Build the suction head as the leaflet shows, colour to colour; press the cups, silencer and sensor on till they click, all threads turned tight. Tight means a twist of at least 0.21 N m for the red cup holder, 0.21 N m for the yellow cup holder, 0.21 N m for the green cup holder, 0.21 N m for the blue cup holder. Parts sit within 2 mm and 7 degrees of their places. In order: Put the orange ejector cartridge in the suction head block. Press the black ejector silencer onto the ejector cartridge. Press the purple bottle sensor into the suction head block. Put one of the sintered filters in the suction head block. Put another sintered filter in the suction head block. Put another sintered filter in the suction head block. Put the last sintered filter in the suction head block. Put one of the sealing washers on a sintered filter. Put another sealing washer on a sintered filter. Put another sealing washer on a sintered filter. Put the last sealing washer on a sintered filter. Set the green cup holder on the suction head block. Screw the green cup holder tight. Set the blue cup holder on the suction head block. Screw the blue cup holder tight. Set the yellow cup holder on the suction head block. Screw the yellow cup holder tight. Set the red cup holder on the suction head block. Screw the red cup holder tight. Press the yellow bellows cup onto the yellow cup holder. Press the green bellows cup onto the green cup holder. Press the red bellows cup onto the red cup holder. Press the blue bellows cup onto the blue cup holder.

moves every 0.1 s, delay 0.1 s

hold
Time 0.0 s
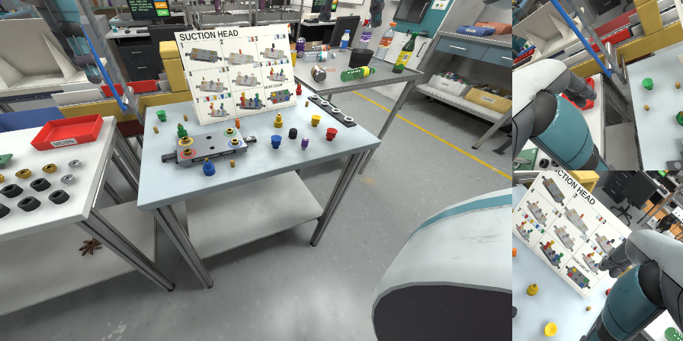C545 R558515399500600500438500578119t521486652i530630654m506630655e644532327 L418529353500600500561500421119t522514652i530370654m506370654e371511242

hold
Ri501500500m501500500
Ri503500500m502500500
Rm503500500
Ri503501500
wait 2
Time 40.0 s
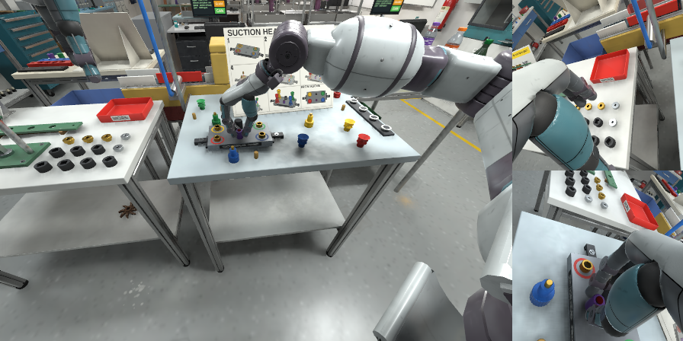C545 R488580373498600500405498533009t521542653i534572655m509572654e626538343 L418529353500600500561500421119t522514652i530370654m506370654e371511242

R500511500t505523492i497486495m499492496
R500513500t505525491i497485494m499491496
R500514500t503526491i497487495m499490496
hold
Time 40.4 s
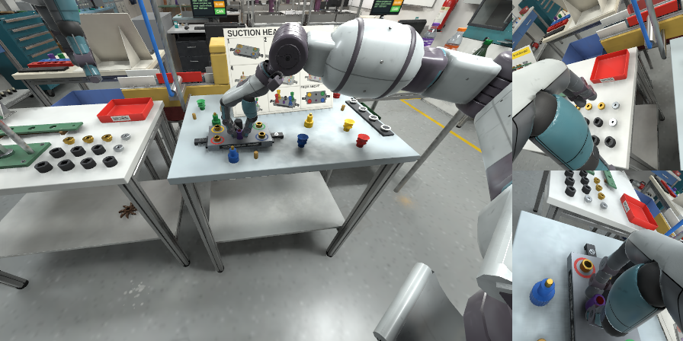C545 R488581373498600501406497533008t521542653i535571655m508572653e626538344 L418529353500600500561500421119t522514652i530370654m506370654e370511243

hold
hold
R500509500
R500505500
R499501500
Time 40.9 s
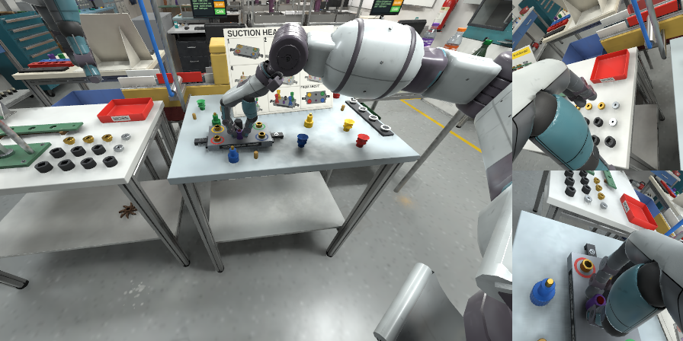C545 R488580373498600501406498533009t520543653i534571655m508572653e626538344 L418529353500600500561500421119t522514652i530370654m506370654e370511243

R499498500
R500497500
hold
hold
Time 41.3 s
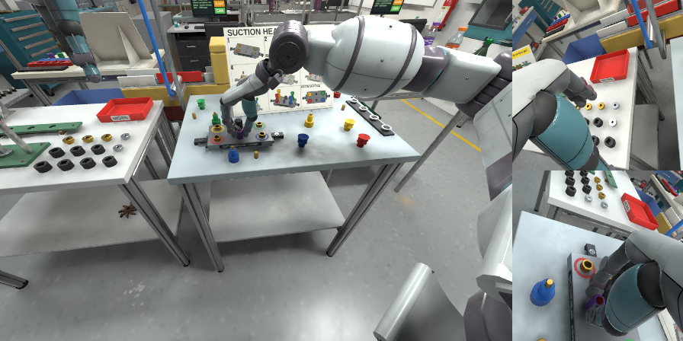C545 R489580372498600500405498533009t521543653i534572655m508572654e626538343 L418529353500600500561500421119t522514652i530370654m506370654e371511242

Rt502513496i498493498m500495498
Rt500499500i500499500m500499500
Ri500501500m500501500
hold
Rt500500499i500501499m500501499
Rm500501500
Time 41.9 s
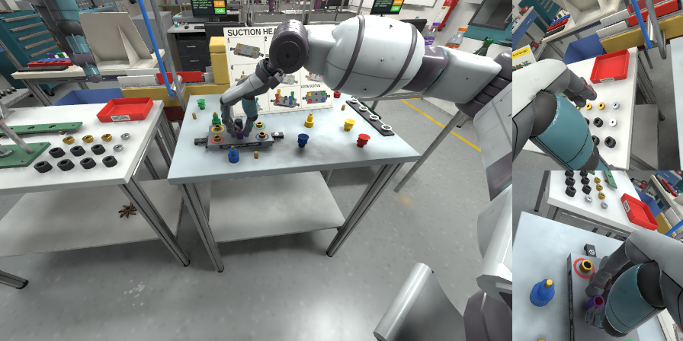C545 R489580373498600500405498533013t521540653i535574655m508574654e626538343 L418529353500600500561500421119t522514652i530370654m506370654e371511242

Rt500496500i500505500m500505500
Rt501492500i500511500m500510500
Rt501491500i499511500m501511500
Rt501495500i499506500m501505500
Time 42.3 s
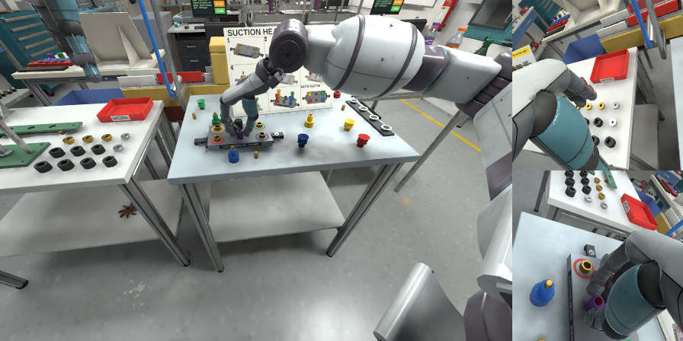C545 R488579373498600500405498533026t521535653i535581655m508581654e626538343 L418529353500600500561500421119t522514652i530370654m506370654e371511242

Ri499501500
hold
R500496500
R500487500
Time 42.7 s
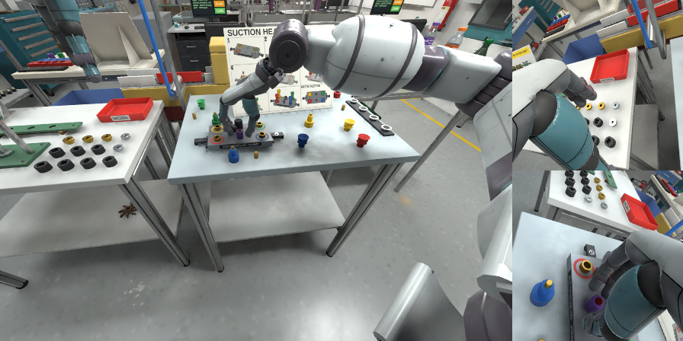C545 R489579372498600500405499533032t521532653i534584655m509584654e626538343 L418529353500600500561500421119t522514652i530370654m506370654e371511242

R495478504
R488472510e485493511
R477477520500501500500e473493518
R466490531500502500500e463495523
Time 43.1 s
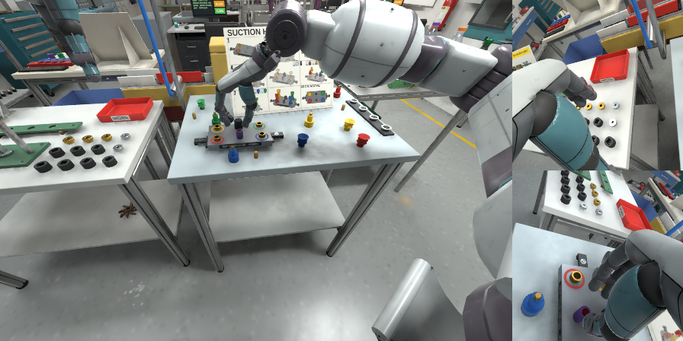C545 R484569376498600500406498533032t521532653i534584655m509584654e620535347 L418528353500600500561500421119t522514652i530370654m506370654e371510242

R458503538499503499500e455498526
R455510541
R455512541501502500500
R456512540501502500500
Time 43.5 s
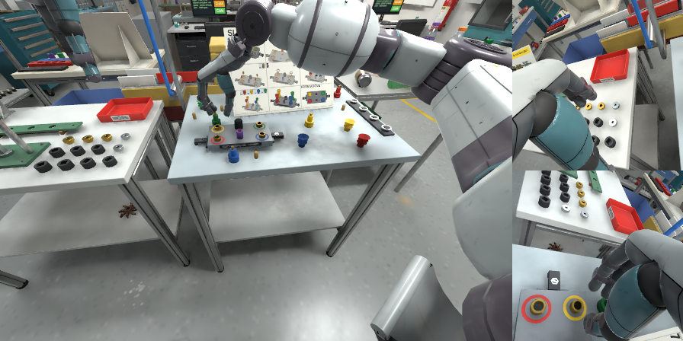C545 R467572392499600499407500536032t521532653i534584655m509584654e601536357 L418529353500600500561500421119t522514652i530370654m506370654e371511242

R456511540502503500500e451502518
R455512540e449501516
R458512537502502500500e452502513
R464512533501502500500e459504509
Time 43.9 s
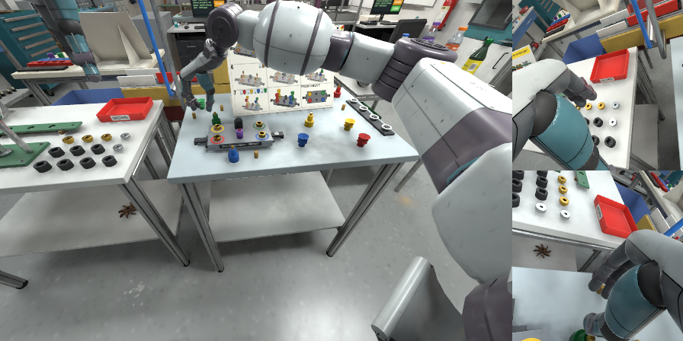C545 R450576407500600499408500538032t521532653i534584655m509584654e581537364 L418529353500600500561500421119t522514652i530370654m506370654e371510242

R474513525e469505506
R484513517
R492511508
hold
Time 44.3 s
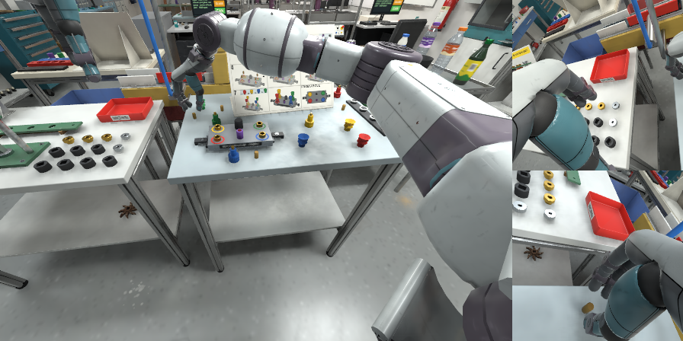C545 R442581415500600499408501539032t521532653i534584655m509584654e572538366 L418529353500600500561500421119t522514652i530370654m506370654e371510242

R500501501501501500500
hold
R500500500
R500502500t500501500i500498500m500499500
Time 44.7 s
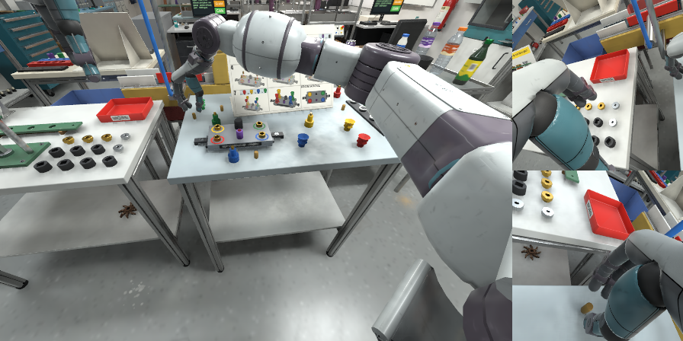C545 R442581415500600500408500540032t521532653i534584655m509584654e572539366 L418529353500600500561500421119t522514652i530370654m506370654e371510242

R500508500t500505500i500496500m500496500
R500515500t500506499i500497499m500498499
R499516500t500500501i500498500m500500501
R499512500t500501500i500499500m500499500
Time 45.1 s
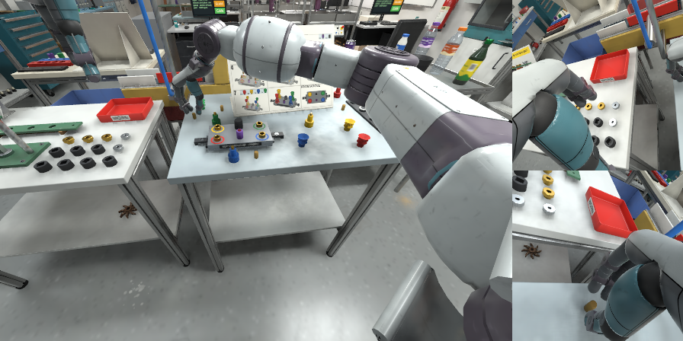C545 R442585415500600500408500540025t522536653i534581654m509581654e572541366 L418529353500600500561500421119t522514652i530370654m506370654e371511242

R500506500t500506498i500496499m500497499
Rt500501500i500499500m500499500
R500500500t500504500i500498500m500499500
Rt501508498i499496499m500496499
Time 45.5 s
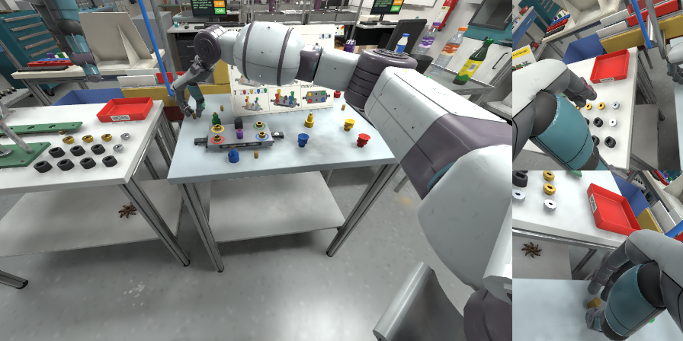C545 R442587415500600500408500540021t521538653i534579654m509580654e572541366 L418529353500600500561500421119t522514652i530370654m506370654e371511242

Rt500499500i500501500m500499500
Rm500501501
Rt499495502i501502501m500501501
Rt500501501i500497500m500496500
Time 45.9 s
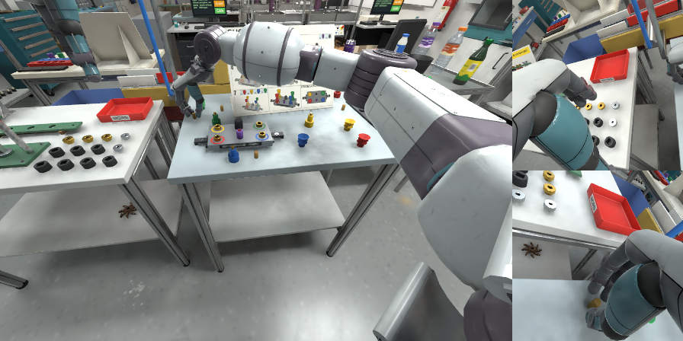C545 R441587415500600500408500540021t521538653i534579654m509579654e572541366 L418529353500600500561500421119t522514652i530370654m506370654e371510242

Rt500503500i500496500m500495500
Rt500505500i500496500m500495500
Rt500504500i500496500m500495500
Rt500504500i500496500m500495500
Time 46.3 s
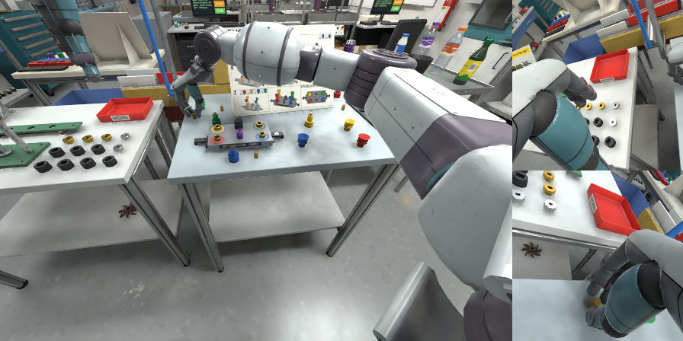C545 R441587415500600500408500540011t521542653i534574654m509573654e572541366 L418529353500600500561500421119t522514652i530370654m506370654e371510242

Rt500504500i500496500m500495500
Rt500504500i500496500m500495500
Rt500504500i500495500m500495500
Rt500499500i500497500m500500499
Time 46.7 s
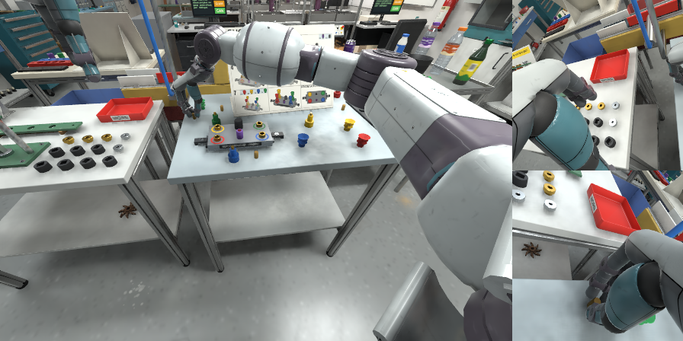C545 R441587415500600500408500540004t522545654i534570655m509568655e572541366 L418529353500600500561500421119t522514652i530370654m506370654e371510242

Rt500503499i499499499m500499499
Rt500507498i499499499m500498499
R500499500t500505498i500500499m500499499
R500492500i500498500m500498500
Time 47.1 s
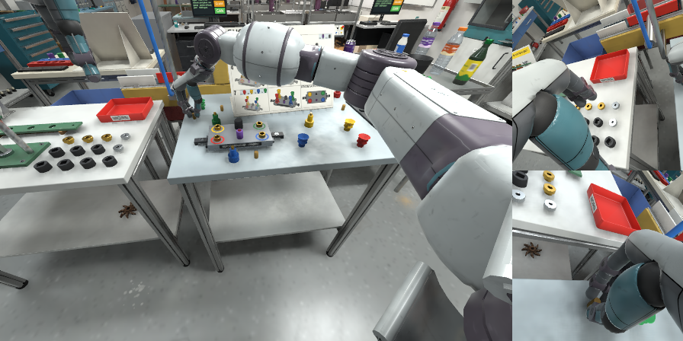C545 R442587415500600500408500540003t522546653i534570655m509568654e572541366 L418529353500600500561500421119t522514652i530370654m506370654e371510242

R502484498
R511480488500499500500i499497499e514490498
R522481476m499498499e529490495
R533483466500498500500e540492492
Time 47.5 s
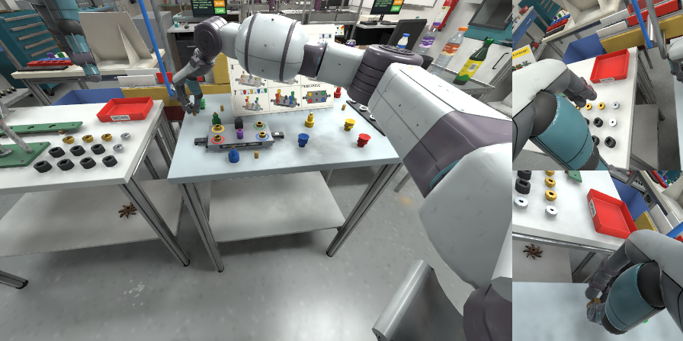C545 R446580411500600500408500539003t522545653i534570654m509567655e577538365 L418529353500600500561500421119t522514652i530370654m506370654e371510242

R537485461500498500500t500505499e546495489
R538487459500498500500m500498499e546495487
R537488460499498500500t501506499e543495486
R533489464
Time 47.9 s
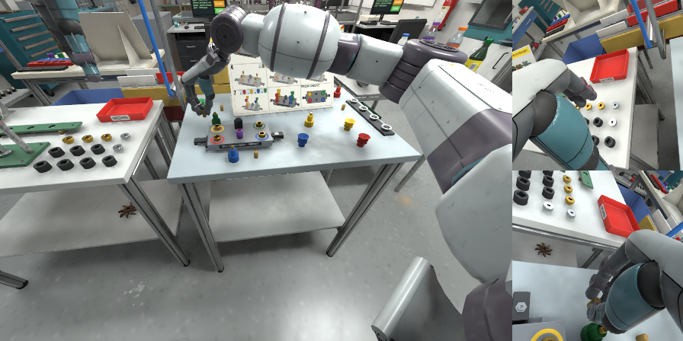C545 R460575395499600501407499537002t521546653i534570654m509567654e595536360 L418529353500600500561500421119t522514652i530370654m506370654e371510242

R529494469498498500500
R520500478i499497499
R513504487499499499500
R505504494
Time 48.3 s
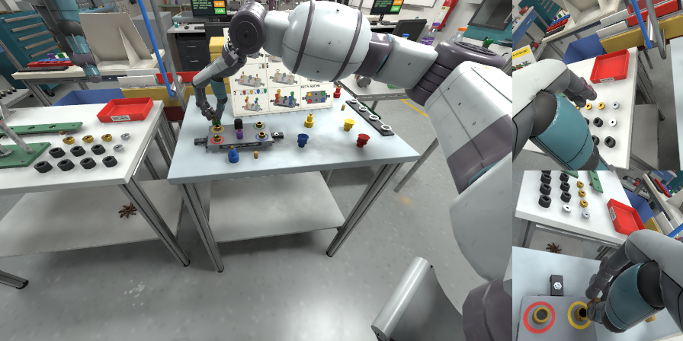C545 R469574385499600501407499536002t522546653i533570655m509567654e605537356 L418529353500600500561500421119t522514652i530370654m506370654e370511242

Rt500503499i500497499m500499499
hold
hold
R501503501
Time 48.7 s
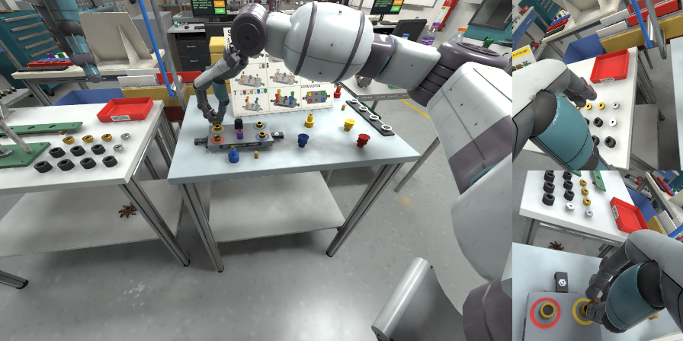C545 R469574385500600500406500535002t522546653i534570654m509567654e605537356 L418529353500600500561500421119t522514652i530370654m506370654e371511242

R501506501
R501508501
R501507500
R500507500
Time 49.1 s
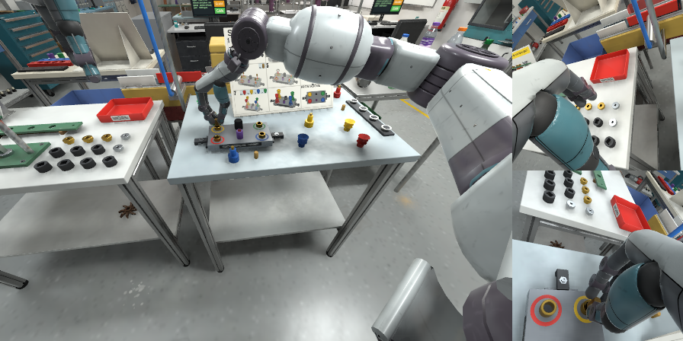C545 R470577385500600500406500535002t522546653i534570654m509567654e605537355 L418529353500600500561500421119t522514652i530370654m506370654e371511242

R500507500
hold
hold
hold
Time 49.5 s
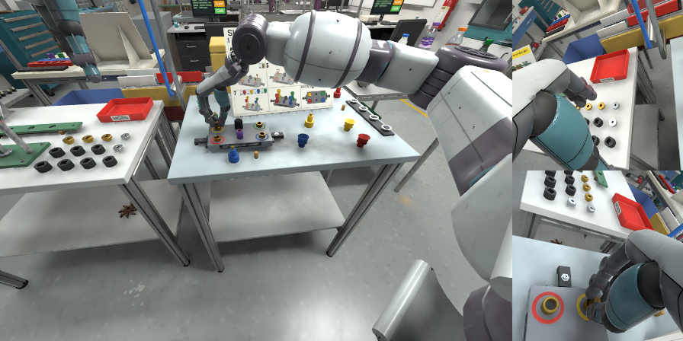C545 R470579385500600500406500535002t522546653i534570654m509567654e606538355 L418529353500600500561500421119t522514652i530370654m506370654e371511242

Rt500502500i499498500m500499500
Rt500501500i500499500
Rt500499500i500501500m500501500
hold
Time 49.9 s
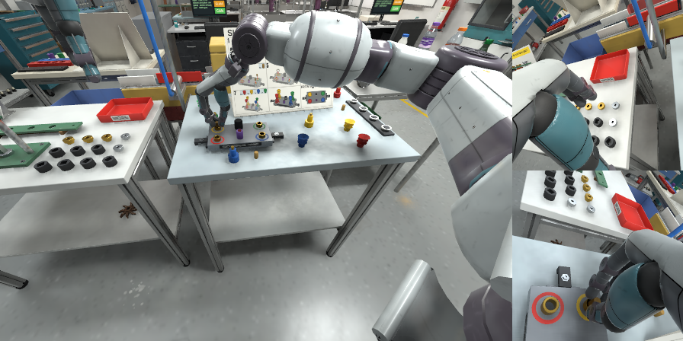C545 R470579385500600500406500535003t521545653i534570655m509568654e606538355 L418529353500600500561500421119t522514652i530370654m506370654e371511242

Rt500499500i500501500m500501500
Rt500499500i500501500m500502500
Rt500497500i500503500m500504500
Rt500493500i500508500m500510500
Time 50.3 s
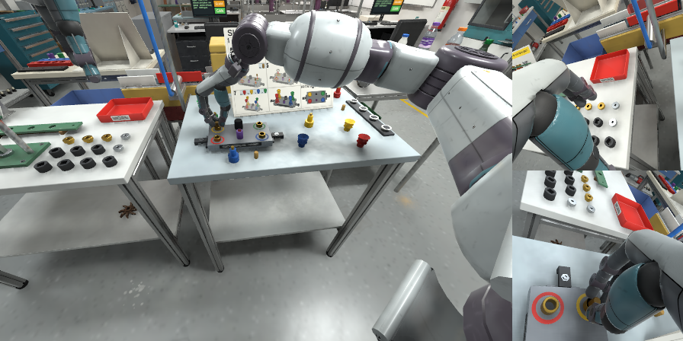C545 R470579385500600500406500535007t521544653i534572655m509570654e606538355 L418529353500600500561500421119t522514652i530370654m506370654e371511242

Rt500493500i500508500m500510500
Ri500505500
hold
Rt500499500
